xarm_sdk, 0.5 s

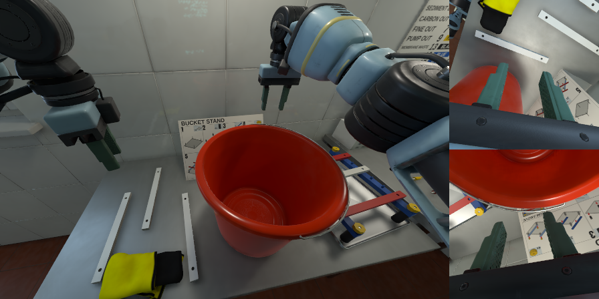R 657 -160 404, 0 0 -100, -1 100 0, 48. L 407 231 405, 0 0 -100, 90 43 0, 40. Base. Head 0 40. Camera 180 0 614, 77 0 -64, 0 -100 0
right.set_servo_cartesian([656.8, -159.6, 403.9, -179.9, 0.0, -179.7])
right.set_gripper_position(367)
left.set_servo_cartesian([407.2, 230.7, 404.8, 179.9, 0.0, 115.6])
left.set_gripper_position(312)
base.move(0.0, 0.0, 0.0)
head.move(0.1, 39.9)

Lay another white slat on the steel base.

right.set_servo_cartesian([656.2, -159.2, 404.4, -179.9, 0.1, -179.7])
left.set_servo_cartesian([406.6, 231.1, 404.9, 179.8, 0.1, 115.6])
base.move(-21.1, 87.2, 2.2)
